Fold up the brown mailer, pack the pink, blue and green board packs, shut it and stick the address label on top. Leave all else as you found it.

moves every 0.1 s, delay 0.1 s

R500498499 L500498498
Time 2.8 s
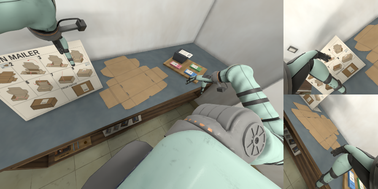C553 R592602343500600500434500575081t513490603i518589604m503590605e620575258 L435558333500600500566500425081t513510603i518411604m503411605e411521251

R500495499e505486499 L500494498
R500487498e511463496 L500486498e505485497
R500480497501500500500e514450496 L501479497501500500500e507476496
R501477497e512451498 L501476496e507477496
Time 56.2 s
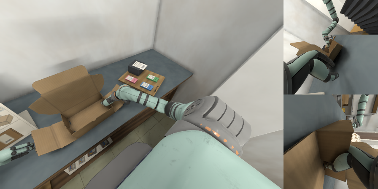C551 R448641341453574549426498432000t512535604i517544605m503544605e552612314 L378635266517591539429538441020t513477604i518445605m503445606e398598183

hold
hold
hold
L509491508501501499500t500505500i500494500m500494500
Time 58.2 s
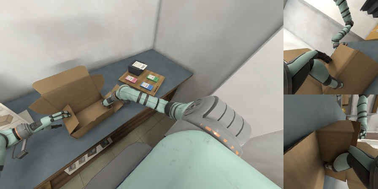C551 R448641341453574549426498432000t512535604i518544605m502544605e552612314 L409624300535580549436558450067t513500604i518422606m504420605e404605202

L506515505493499508500
L503509502495499506500
hold
hold
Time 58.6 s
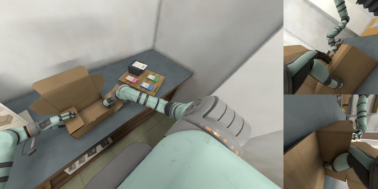C551 R448641341454574549426498432000t512535604i518544605m502544605e552612314 L411629301528585544433550446066t513500604i518421605m504421605e406606204

hold
L501502499496499504500t500495500i500503501m500505501
L501504498493499508500m500505500
L501504498492499508500t500495500m500501500
L501504499492499508500t500495500i500501500m500499500
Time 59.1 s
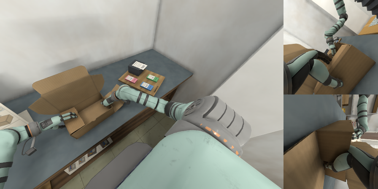C551 R448641341453574549426498432000t512535604i518544605m502544605e552612314 L411630301523589540431543442062t513497605i518422605m504423605e404605203

L500505500493499508500t500495500
L500505500493499508500t500495500
L501504500494498509500t500496500
L501504500496498510500t500496500
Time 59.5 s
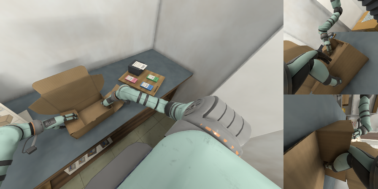C551 R448641341453574549426498432000t512535604i518544605m502544605e552612314 L410633300513594531428530438057t513492605i517422605m504423605e402602204

L501505499497498511500t500496500
L500505499498498511500t500496500
L500504499499498511500
L500504498499498511500t500497500
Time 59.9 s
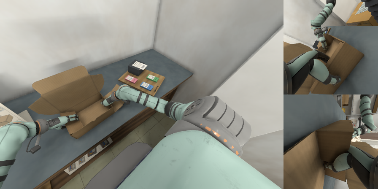C551 R448641341453574549426498432000t512535604i518544605m502544605e552612314 L410635300496597525426514434053t513488605i518422605m504422605e401601204

L500504498499498511500t500497500
L500503499500498511500
L500503499500498511500t500497500
L500503499500497511500
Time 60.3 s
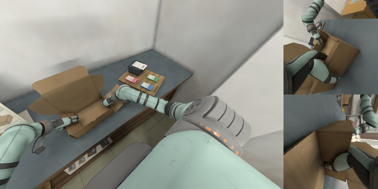C551 R448641341453574549426498432000t512535604i518544605m502544605e552612314 L409637299479595524427501431050t513484605i518422605m504422605e401602202

L500502499500497510500t499498500
L500501499500497509500t499498500
L500500499500498506500t500498500
Lt500497500
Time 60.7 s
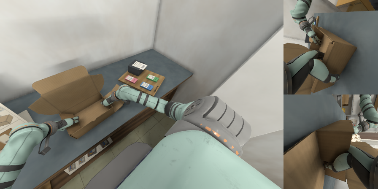C551 R448641341453574549426498432000t512535604i518544605m502544605e552612314 L408638299464590523431491428048t513482605i518421605m504422605e402603202

hold
Lt500498500
L499500500499500499500t500498500
L498502499497501495500t500498500
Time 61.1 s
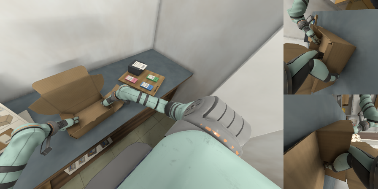C551 R448641341453574549426498432000t512535604i518544605m502544605e552612314 L408638298462590523432490428045t513479605i518421605m504422605e403603202

L498503498495501491500t500498500e498497506
L497504499493501488500t500498500
L497503499491501487500t500497500
L497502499491501488500
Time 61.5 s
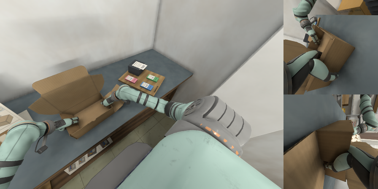C551 R448641341453574549426498432000t512535604i518544605m502544605e552612314 L407640298476596515429494430043t513477605i518422605m503422605e401602204

L497502499492500489500t500497500
L498501499496500493500m500501500
Lm500501500
Lt500499500m500501500
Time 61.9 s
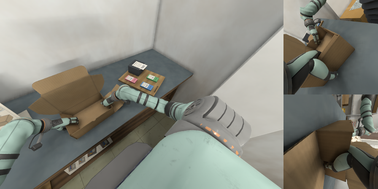C552 R448641341453574549426498432000t512535604i518544605m502544605e552612313 L407642297489599507428497431040t513474605i518422605m503421605e400599208

Lt500499500m500501500
Lm500501500
Lt499498500m500501500
Lt499498500m500501500
Lt500498500m500501500
Lt500497500m500501500
Lm500501500
Lt500497500m500501500
Lt500497500m500501500
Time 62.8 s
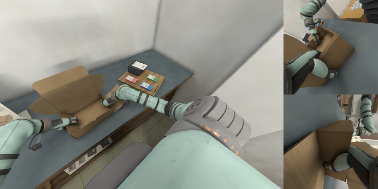C552 R448641341453574549426498432000t512535604i518544605m502544605e552612314 L407642297489599507428497431036t513470605i518422605m503421605e400599208

Lt500497500m500501500
Lt500497500m500501500
Lt500497500i500502500m500502500
Li500514500m500514500
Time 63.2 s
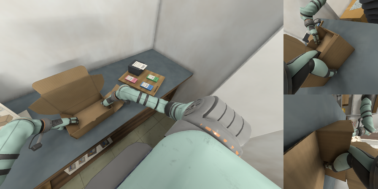C552 R448641341453574549426498432000t512535604i518544605m502544605e552612314 L407642297489599507428497431033t513468605i518422605m503421605e400599208

hold
Lt500497499
Lt500495498i500505500m500505499
Rt508535477 Li500503500
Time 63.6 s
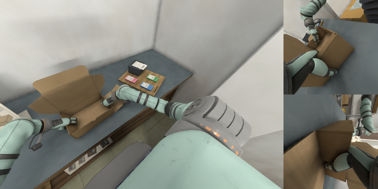C552 R448641341453574548426498432000t512535604i518544605m502544605e552612313 L407642297489599507428497431024t513467605i518431605m503431606e400599208

hold
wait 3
L500497499505501499500
L500497498510501498500
L500501498509501499500
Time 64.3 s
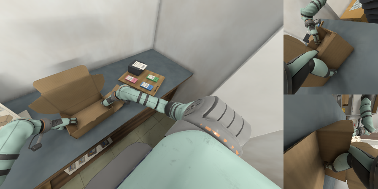C552 R448641341453574548426498432000t512535604i518544605m502544605e552612313 L407641297490599510428499431024t513467605i518431605m503430606e400600207

L500504498506501501500
L500505498503500501500
L501505499500499502500
L501505499498499503500
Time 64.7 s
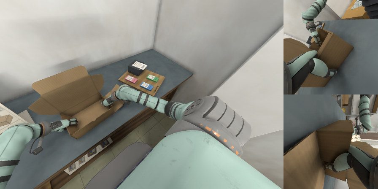C552 R448641341454574548426498432000t512535604i518544605m502544605e552612314 L407643297490598518427505432025t513468605i518431605m503430605e402602204

L501505500498500504500
R501503500 L501505500497499505500
L501506500496499505500
L500506501496499505500
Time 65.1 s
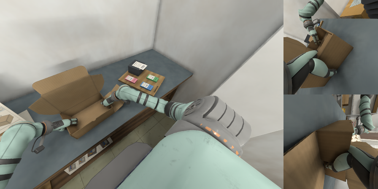C551 R447641342454574549426498432000t512535604i518544605m502544605e552612314 L407643297485598514428499430024t513467605i517431605m503431605e401601206

L500507501496499505500t501494498
L499508500496499504500
hold
hold
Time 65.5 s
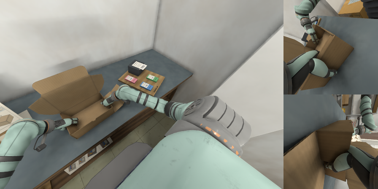C551 R447641342454574549426498432000t512535604i518544605m502544605e551612314 L407642298481598510429493430024t513469605i517432605m503431605e400600207

L499505499t501495499m500502500
L499502499499500502500t500498499i500501500m500501500
L499500499501500501500t500501500i500499500m500499500
L499499499502500501500t500502500m500499500
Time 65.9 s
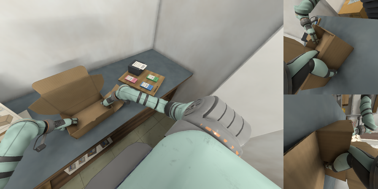C551 R447641341454574548426498432000t512535604i518544605m502544605e552612314 L407642297481598510429493430025t513469605i517432605m503431605e400600207

L499498499502500502500t500503500i500498500m500498500
L500497499503501501500
L500497499503501501500i500499500m500499500
L501498500502500501500
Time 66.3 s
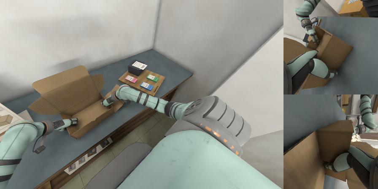C552 R448641341453574549426498432000t512535604i518544605m502544605e552612314 L407642297480597514428496430031t513472605i517429605m503428605e401601204

L502497500504500503500
Rt509535477i498477486m502486492 L503496501507500505500
L503496501507500506500m500501500
L503496501507500505500
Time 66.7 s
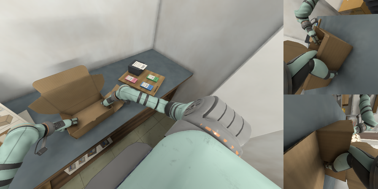C552 R448641341453574549426498432000t512535604i518544605m503544605e552612313 L407641298475594521429497430032t513472605i517428605m503427605e402603202

L504496501507501504500m500502500
L504495501506501504500i500502500
L503496501505500504500
L503497501505500503500t500496499m500502499e507507497
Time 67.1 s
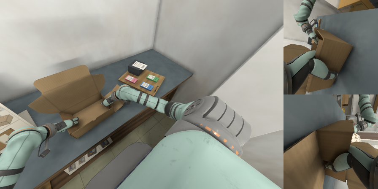C552 R448641341453574549426498432000t512535604i518544605m504544605e552612314 L408639298469590530428498430034t513475606i517428605m503428605e404605199

Rm500487493 L503497501504501502500i499502500
L503498501t499494499
Lt499492499
L502498501501500500500t499491498
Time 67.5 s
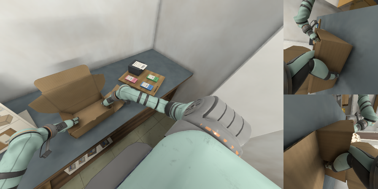C552 R448641341453574548426498432000t513535604i518544605m505544605e552612314 L409639299467588534428499431036t513477606i517429605m503429605e406607198

Lt499490498
Lt499489497
L502499500501501500500t499491498i501502501m500503501
L501500499504502499500t500486496i501506500m500502500
L500501498507504498500t502473489i500516498m500507499
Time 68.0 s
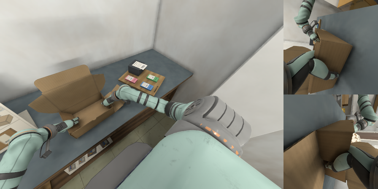C552 R448641341453574548426498432000t513535604i518544605m505544605e552612314 L409639299467587536427501431035t513477606i517429605m503430605e406607197

L500500498509505497500t504461480i499525495m500511497
L501499498509505496500t505458477i499526494m500511498
L502500498507504496500t504457475m500509498
L502501499505503497500t503459476
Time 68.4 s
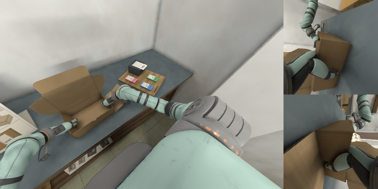C552 R448641341453574549426498432000t513535604i518544605m505544605e553612314 L409640298473585546424511436020t515473605i517441604m503440603e407607193

L502503499502502500500t503459477i500515496m500502500
L502506500499500502500
L502507500498499504500
L501507500498498505500t503461477
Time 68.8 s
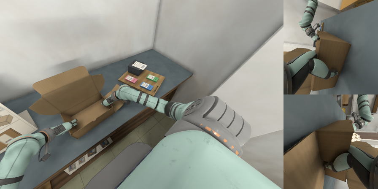C551 R447641342453574549426498433000t513535604i518544605m505544605e552612314 L408640298471586543425508434016t514471605i517442604m503442603e406607194

L501507500498497506500t504463478i500516495m500502500
L501507500497497507500
L501507501497497507500
L501507501497497506500i499511496
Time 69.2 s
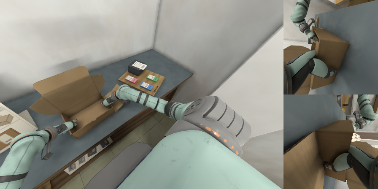C551 R447641342453574549426498433000t513535604i518544605m505544605e552612314 L407641298461586533430496429006t513465603i518448603m503444603e407608196

L502506501499498505500t505469480i499509496
Lt505470481
hold
hold
L503500501503503500500t504474485i500507498m500498500
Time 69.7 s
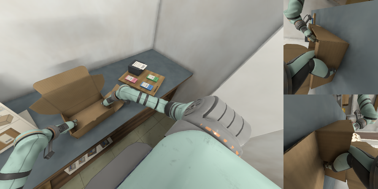C551 R447641342453574549426498432000t513535604i518544605m505544605e552612314 L407641297457585529433491427005t513463603i517447603m503444603e408609198

L504496500505504498500t504478488i500504499m500497501
L503494500508506495500t503480489i500503499m500496501
L503493499510508493500t502481491i500501500m500496501
L502494498510508493500t501481491
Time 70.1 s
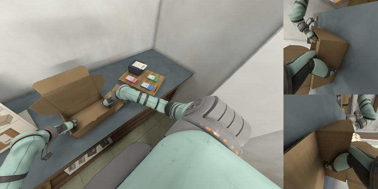C552 R448641341453574549426498433000t513535604i518544605m505544605e553612313 L408640297462586535429497429008t514465603i518447603m503442603e407608195

L501496498510508492500t500481491i499500500
L500497498510508492500t500481491i500501499m500499500
Rt509535477m500487494 L499498498509507493500i500501499
L500501499507506494500t499478492i500506499m500503500
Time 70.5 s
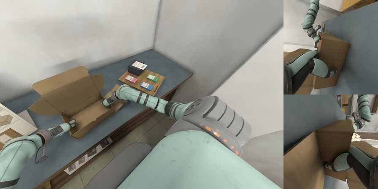C552 R448641341453574549426498432000t513535604i518544605m505544605e552612313 L408639297476584548423513437012t515467604i517444604m503439604e405606191

L501504500506505496500t499479492
L501507500t499479492
L500510500502502500500i500505499
L500513500501501501500t501478490i500505498
